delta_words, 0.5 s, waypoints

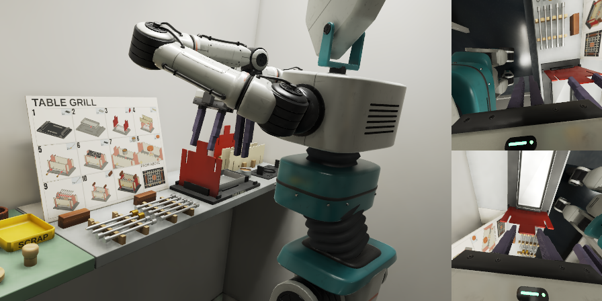R -47 227 1094, -16 96 -22, 83 0 -56, 57. L 69 215 984, -1 100 0, -83 0 56, 13. Base. Camera 397, 2 21 98, 99 -12 0

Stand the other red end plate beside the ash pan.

R right 8 up 47 away 53 tipnear 1 cw 10 L right 0 B500500500
